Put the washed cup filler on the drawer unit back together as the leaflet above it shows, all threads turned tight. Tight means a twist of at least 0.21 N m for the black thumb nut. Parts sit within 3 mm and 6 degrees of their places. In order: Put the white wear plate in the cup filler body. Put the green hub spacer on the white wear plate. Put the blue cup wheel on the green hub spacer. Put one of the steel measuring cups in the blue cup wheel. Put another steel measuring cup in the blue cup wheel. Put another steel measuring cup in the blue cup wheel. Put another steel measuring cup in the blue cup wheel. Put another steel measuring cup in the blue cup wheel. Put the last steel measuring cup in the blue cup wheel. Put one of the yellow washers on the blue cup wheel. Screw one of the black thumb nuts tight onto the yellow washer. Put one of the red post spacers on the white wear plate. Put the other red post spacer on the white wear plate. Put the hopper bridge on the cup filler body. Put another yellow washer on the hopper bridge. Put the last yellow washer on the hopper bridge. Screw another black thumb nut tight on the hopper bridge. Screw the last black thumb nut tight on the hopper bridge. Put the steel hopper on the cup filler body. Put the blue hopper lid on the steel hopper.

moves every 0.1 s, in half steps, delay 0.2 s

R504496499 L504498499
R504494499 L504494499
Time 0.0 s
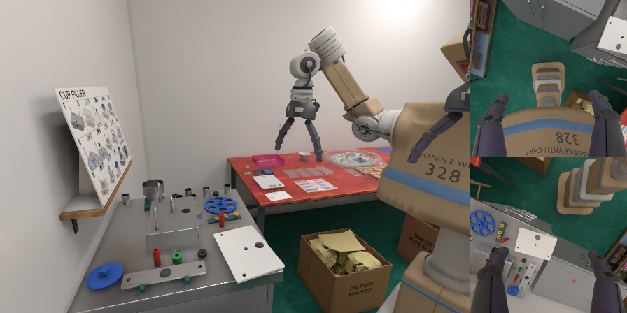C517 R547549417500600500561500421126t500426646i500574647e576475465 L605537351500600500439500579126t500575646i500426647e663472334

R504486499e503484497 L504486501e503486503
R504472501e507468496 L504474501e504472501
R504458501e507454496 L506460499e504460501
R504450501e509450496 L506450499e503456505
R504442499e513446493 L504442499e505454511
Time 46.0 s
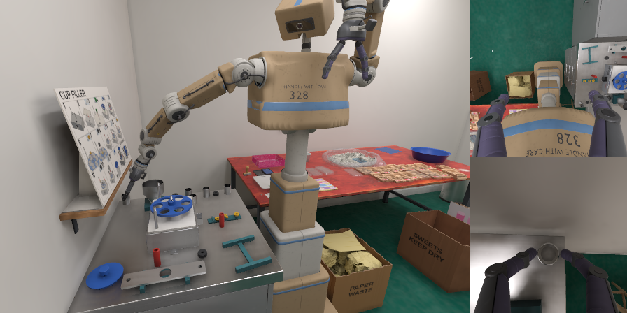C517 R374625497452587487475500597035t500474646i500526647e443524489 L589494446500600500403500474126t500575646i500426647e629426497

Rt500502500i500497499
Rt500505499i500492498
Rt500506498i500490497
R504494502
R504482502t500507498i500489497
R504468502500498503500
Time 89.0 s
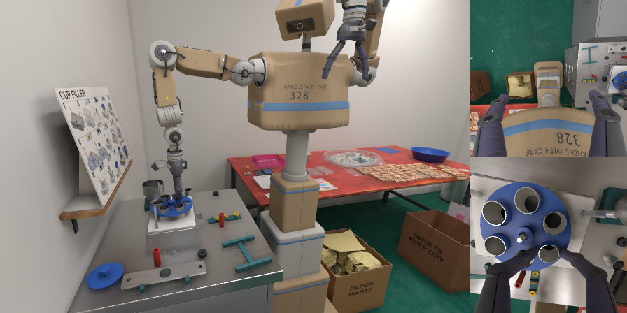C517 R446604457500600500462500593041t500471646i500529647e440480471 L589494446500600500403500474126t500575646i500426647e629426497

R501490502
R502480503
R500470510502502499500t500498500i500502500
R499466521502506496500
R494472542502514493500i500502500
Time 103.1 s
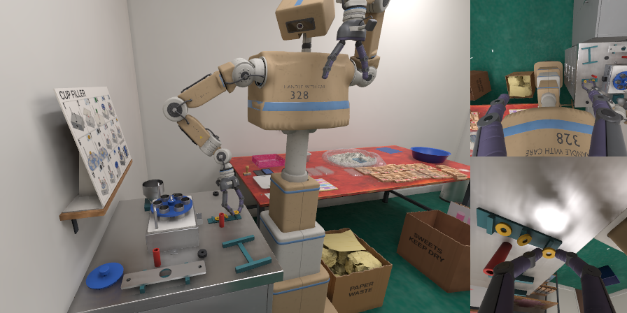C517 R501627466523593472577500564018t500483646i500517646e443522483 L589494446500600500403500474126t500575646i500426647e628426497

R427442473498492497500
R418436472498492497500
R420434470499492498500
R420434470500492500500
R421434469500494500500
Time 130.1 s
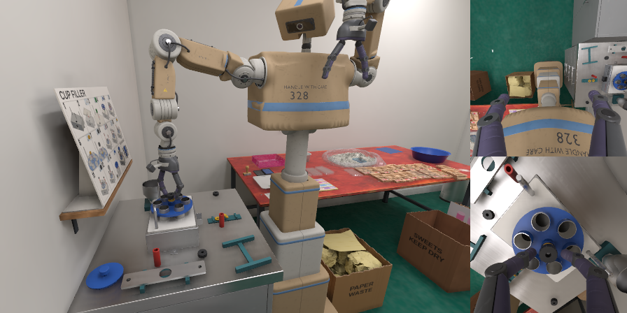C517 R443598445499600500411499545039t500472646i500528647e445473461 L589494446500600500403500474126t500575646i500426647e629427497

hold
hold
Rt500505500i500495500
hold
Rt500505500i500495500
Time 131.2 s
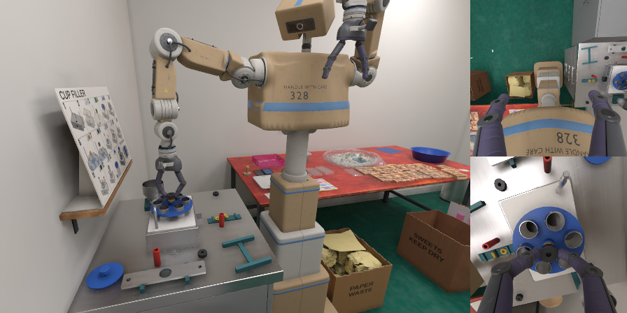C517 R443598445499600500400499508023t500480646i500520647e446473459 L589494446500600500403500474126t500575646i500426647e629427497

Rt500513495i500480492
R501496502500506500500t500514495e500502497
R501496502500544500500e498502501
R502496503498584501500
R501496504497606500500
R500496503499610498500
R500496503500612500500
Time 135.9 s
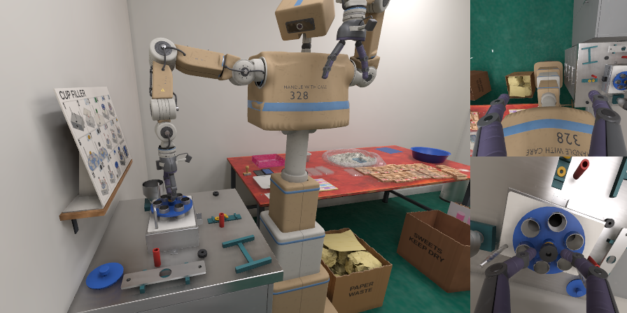C517 R443598445500600500559500419039t500472646i500527647e440478471 L589494446500600500403500474126t500575646i500426647e629427497

R501496502500390500500
R502496503500388500500
R501496504500390500500
R502496503500388500500
R502498503498388501500
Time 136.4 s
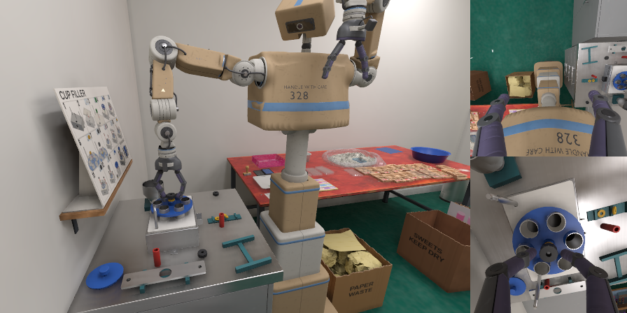C517 R443598445500600500600500507039t500472646i500527647e440477469 L589494446500600500403500474126t500575646i500426647e629427497

R502498503498388501500
R502496503500390500500
R501496504501386502500
R500496503501386502500
R501496502500388500500
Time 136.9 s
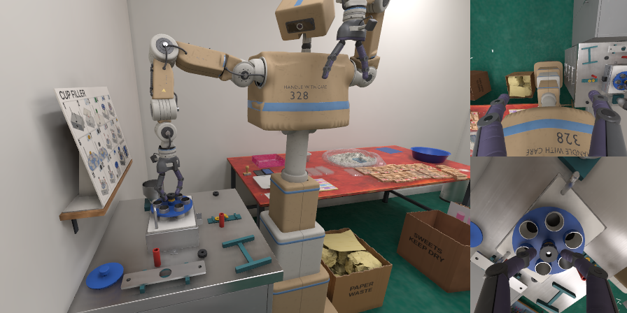C517 R443598445500600500548500588039t500472646i500527647e441476467 L589494446500600500403500474126t500575646i500426647e629427497

R502496503500390500500e508494484
R502496503500390500500
R502496503500388500500
R502496503500388500500
R501496504500388500500
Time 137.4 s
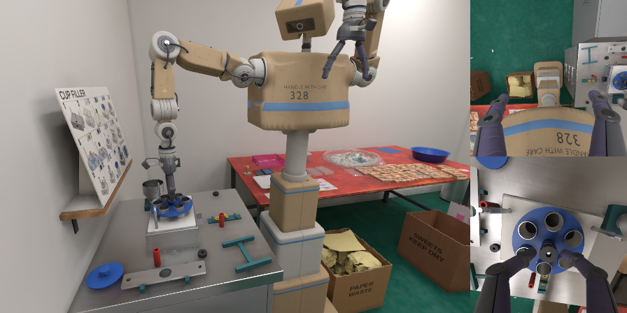C517 R443598445499600500451500587039t500472646i500527647e443474464 L589494446500600500403500474126t500575646i500426647e629427497

R500496503500388500500
R501498502500398500500
R502498503500434500500
R502496503500472500500
hold
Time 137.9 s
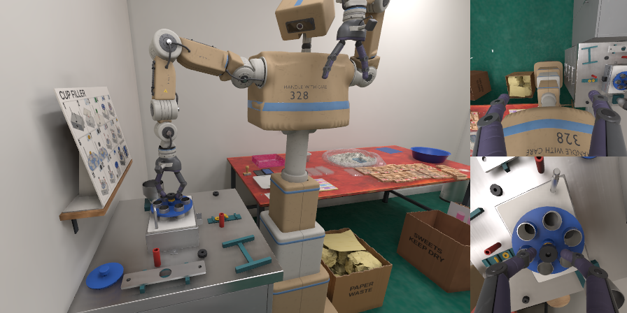C517 R443598445499600500400499507039t500472646i500527647e446473460 L589494446500600500403500474126t500575646i500426647e629427497

Rt500505500i500495500
hold
Rt500506500i500495500
Rt500505500i500495500
Rt500505500i500495500
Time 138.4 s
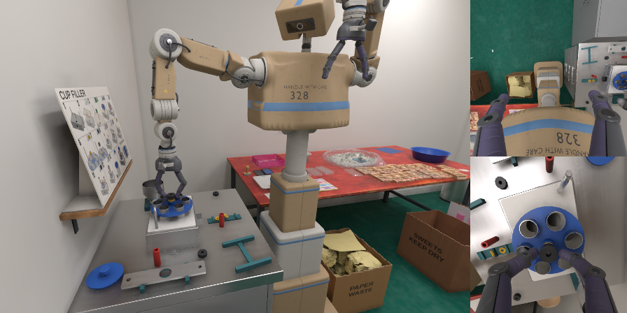C517 R443598445499600500400499505029t500477646i500523647e446473460 L589494446500600500403500474126t500575646i500426647e629427497

Rt500501500i500495500
Rt500504498i500495498
Rt500509497i500488496
Rt500514495i500482493
Rt500514495i500481493
R501496502500508500500t500514495
R501496502500544500500i500481493
R501496502498584501500
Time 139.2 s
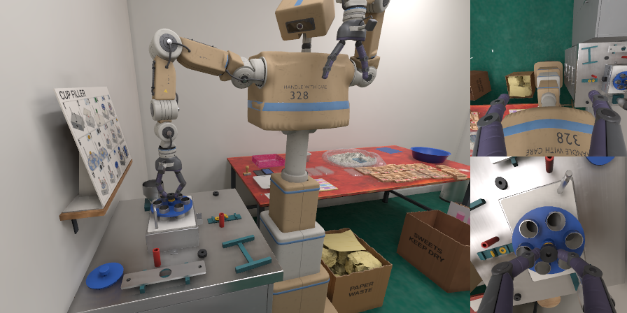C517 R443598445500600500400499505022t500480646i500520647e446473460 L589494446500600500403500474126t500575646i500426647e629427497

R500496503498606501500i500481492
R500496503498610501500e493506510
R501496502500610500500
R502496503500612500500
R502496503498612501500
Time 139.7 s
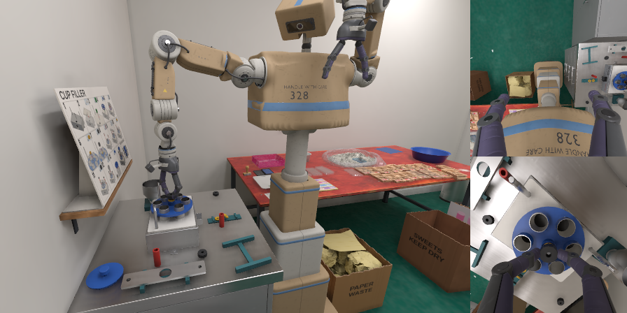C517 R443598445499600500434499575022t500481646i500519646e444474463 L589494446500600500403500474126t500575646i500426647e629426497

R502496503498610501500
R502496503500610500500
R502496503499610498500
R502496503500610500500
R502496503500610500500
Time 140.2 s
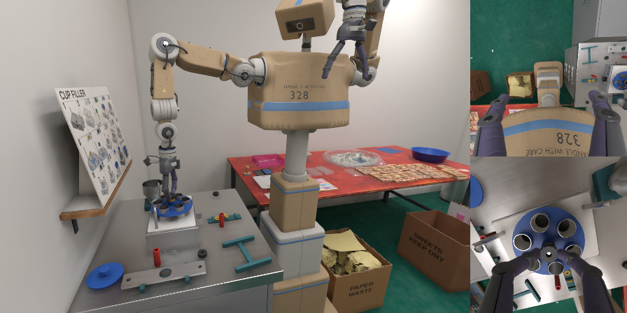C517 R443598445500600500529500596022t500481646i500519646e442476467 L589494446500600500403500474126t500575646i500426647e629426497

R502496503498612501500
R502496503498612501500
R501496502500610500500
R501496502500612500500
R501496502500612500500
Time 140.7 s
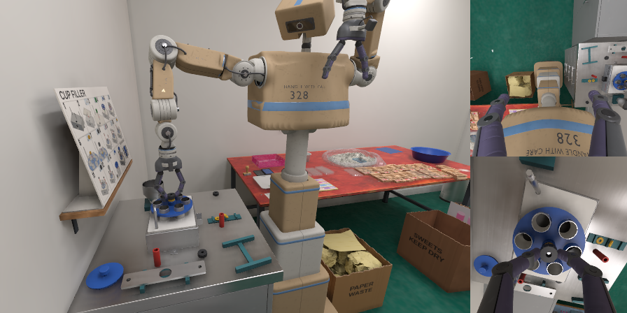C517 R443598445499600500596501529022t500481646i500519646e440477469 L589494446500600500403500474126t500575646i500426647e629426497

R501496502498612501500
R501496502497612500500
R501496502497610500500
R501496502500610500500
R501496502500612500500
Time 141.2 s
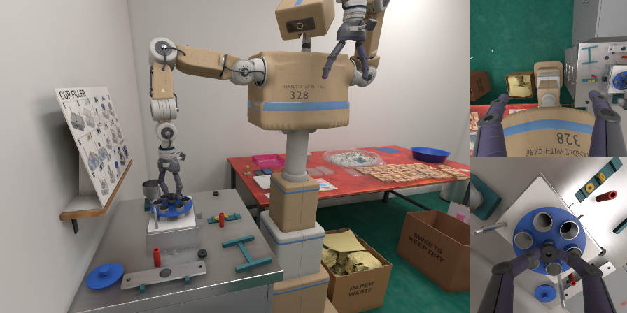C517 R443598445499600500581501442022t500481646i500519646e440478471 L589494446500600500403500474126t500575646i500426647e629426497

R501496502500610500500
R501496502498610501500
R501496502498612501500
R501496502497614500500
R501496502499614498500
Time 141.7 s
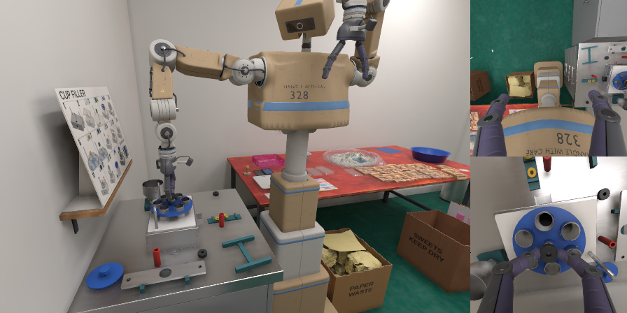C517 R443599445499600501496501400022t500480646i500519646e439479472 L589494446500600500403500474126t500575646i500426647e629426497

R501496502500604500500
R501496502500566500500
R501496502498526501500
hold
hold
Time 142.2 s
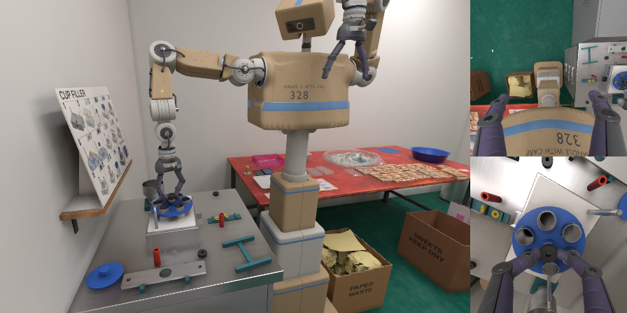C517 R443599445500600501420500440022t500480646i500519646e439480473 L589494446500600500403500474126t500575646i500426647e629426497

R501496502500502500500t500511496i500486495
R501496502500498500500t500504499i500495499
R501496502500458500500t500499500i500501500
R502496503500412500500t500497500i500503500
R502498503500390500500t500496500i500505500
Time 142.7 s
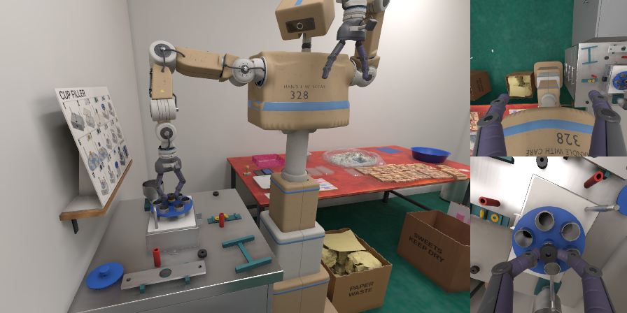C517 R443599445500600500420500440024t500479646i500520647e439480473 L589494446500600500403500474126t500575646i500426647e629426497

R501498504500384500500t500493500i500508500
R501496504500386500500t500494499i500506500
R502496503500386500500t500497499i500503500
R502496503500386500500
R501496504500386500500t500501500
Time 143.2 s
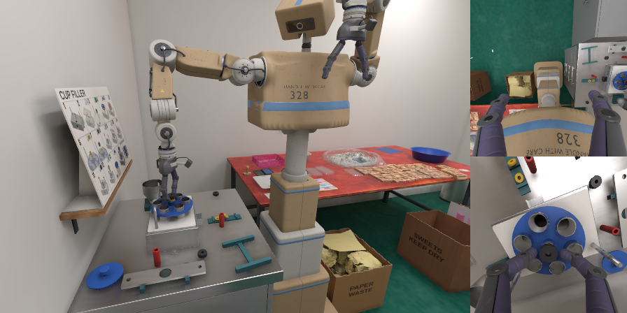C517 R443599445500600500495500400038t500472646i500527647e439479472 L589494446500600500403500474126t500575646i500426647e629426497

R502496503500384500500
R501498502500386500500
R501498502501388502500
R501496504501384502500e504496489
R504496505500386500500
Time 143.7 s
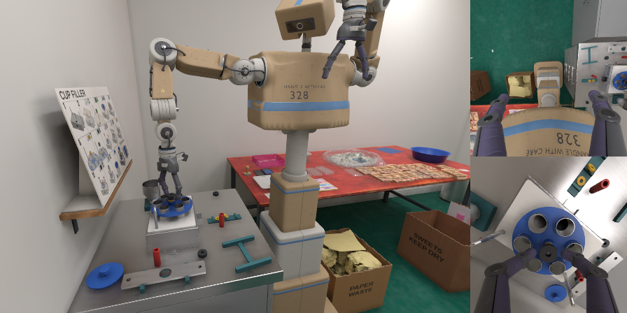C517 R443599445500600500583500444039t500472646i500528647e440478471 L589494446500600500403500474126t500575646i500426647e629426497

R502496503500386500500
R501496502500384500500
R500496503500386500500
R501496502500386500500
R502496503500384500500
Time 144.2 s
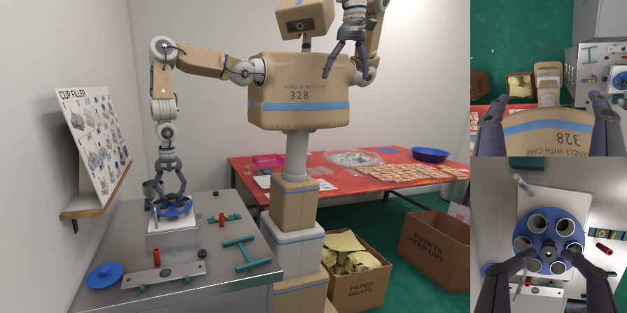C517 R443599445499600500590500543039t500472646i500528647e441477469 L589494446500600500403500474126t500575646i500426647e629426497

R504498505500386500500
R502498503500386500500
R501496502500386500500e508494484
R501496502500388500500
R501496504500386500500
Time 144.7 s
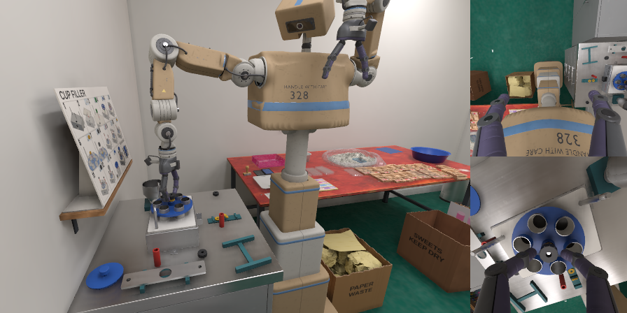C517 R443599445500600500509500600039t500472646i500528647e442476466 L589494446500600500403500474126t500575646i500426647e629426497

R501496504500384500500
R502496503500384500500
R502496503500386500500
R501496504500386500500
R501496502500394500500
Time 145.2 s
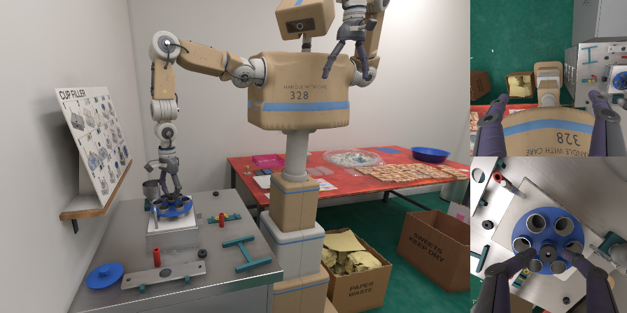C517 R443599445500600500420499559039t500472646i500528647e444474462 L589494446500600500403500474126t500575646i500426647e629426497

R502498503500430500500
hold
R502496503500496500500
R501496502t500504500i500495500
hold
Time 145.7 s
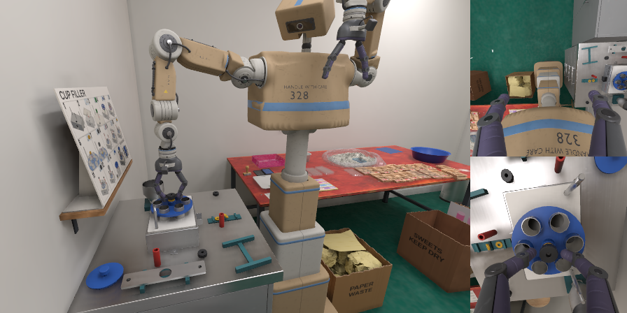C517 R443599445499600500400499492039t500472646i500528647e446473459 L589494446500600500403500474126t500575646i500426647e629426497

Rt500504500i500495500
Rt500504500i500495500
Rt500504500i500495500
Rt500504500i500495500
Rt500504499i500493498
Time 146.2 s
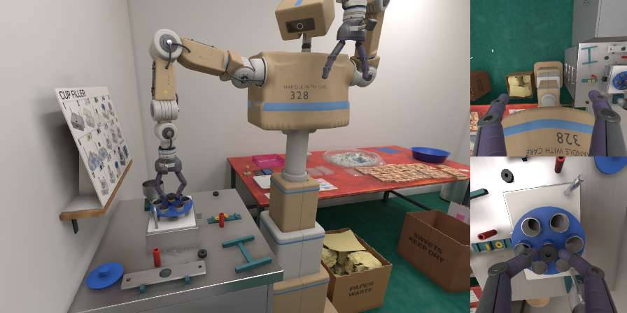C517 R443599445499600501400499491028t500477646i500522647e446473459 L589494446500600500403500474126t500575646i500426647e629426497

Rt500513495i500479491
Rt500523490i500466483
Rt500525488i500463480
R502494503500506500500t500526488i500463480
R502494503498544501500
R502496503497586500500e493504510
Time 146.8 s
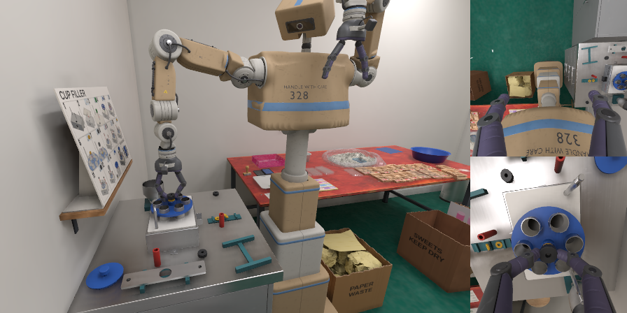C517 R443599445499600501400499492022t500480645i500518646e446474459 L589494446500600500403500474126t500575646i500426647e629426497

R502496503497606500500
R502496503500612500500
R502494503500614500500
R502496503500612500500
R502496503500612500500
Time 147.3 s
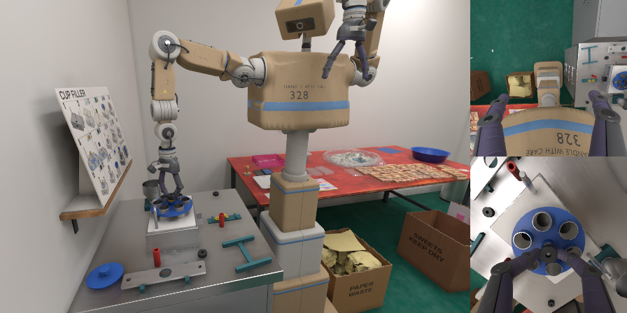C517 R443599445500600500425499567021t500481645i500519646e443475463 L589494446500600500403500474126t500575646i500426647e629426497

R502494503498614501500
R502496503498614501500
R501496502500612500500
R501494502500614500500
R501496502498614501500
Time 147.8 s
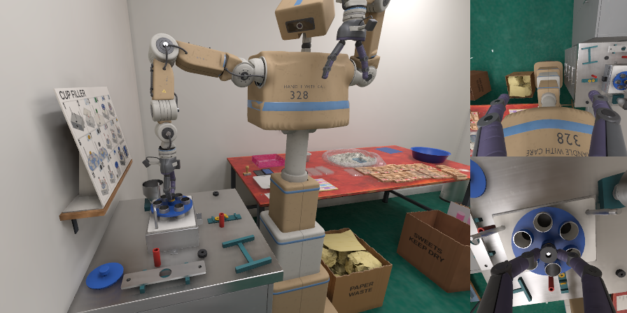C517 R443599445499600500507500600021t500481645i500519646e442476466 L589494446500600500403500474126t500575646i500426647e629426497

R501496502498612501500
R501494502497612500500
R501496502499614498500
R501496502500608500500
R501494502500592500500
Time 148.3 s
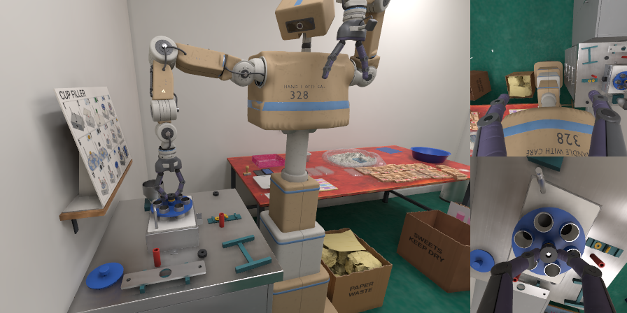C517 R443599445499600500589501546021t500481645i500519646e441477469 L589494446500600500403500474126t500575646i500426647e629426497

R501496502498578501500
R501496502498568501500
R501494502500564500500
R501494502500566500500
R501496502500560500500
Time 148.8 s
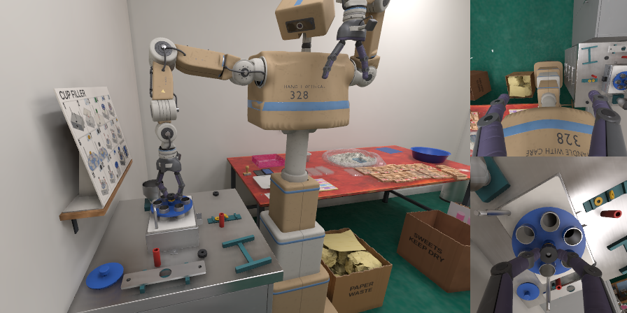C517 R443599445499600500595501470021t500481645i500519646e440478470 L589494446500600500403500474126t500575646i500426647e629426497

R501496502500540500500
hold
hold
hold
R501494502498516501500
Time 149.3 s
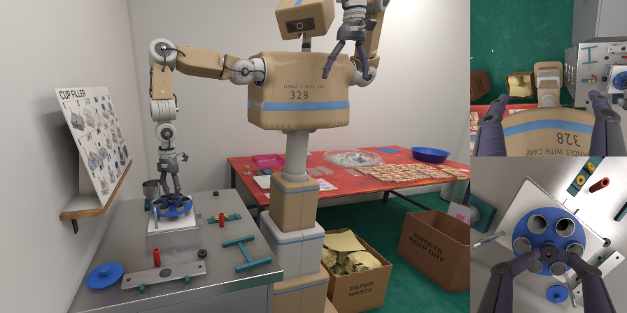C517 R443599445500600500576500435021t500481645i500518646e440479471 L589494446500600500403500474126t500575646i500426647e629426497

R501494502498532501500
R501496502500540500500
R502496503500538500500
R502494503500524500500
hold
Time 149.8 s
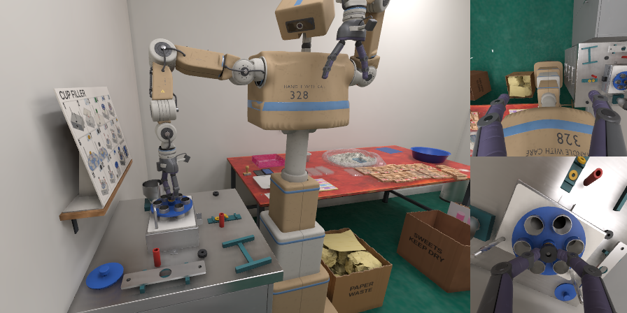C517 R443599445500600500563500423021t500481645i500518646e439479471 L589494446500600500403500474126t500575646i500426647e629426497

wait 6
Rt500513495i500480492
Rt500499500i500499500
Rt500498500i500502500
Rt500497500i500504500
R501496504t500493500i500508500
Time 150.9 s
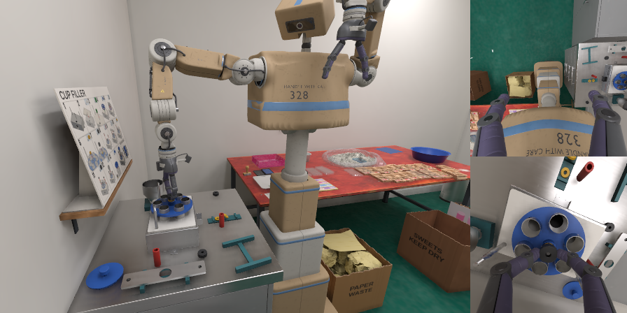C517 R443599445500600500556500417024t500479646i500519647e439479471 L589494446500600500403500474126t500575646i500426647e629426497

Rt500492500i500508500
Rt500496500i500505500
hold
R502490503
R502478503
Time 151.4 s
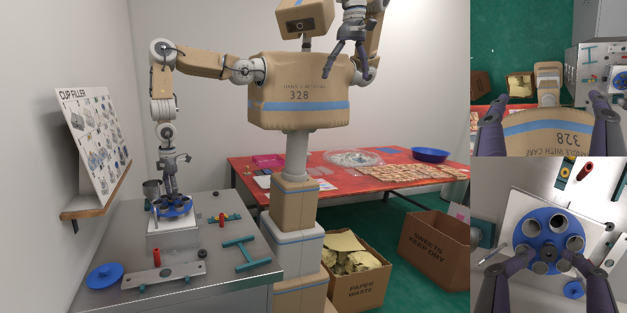C517 R443599445500600500555500417040t500471646i500528647e439479471 L589494446500600500403500474126t500575646i500426647e629426497

R502466496500498503500t500502500i500497499
R504460485496492505500t500509498i500486496
R503462465493484508500t500503499i500495499
R507466442491474512500t500510497i500486496
R507476430490468513500t500497501i500506502
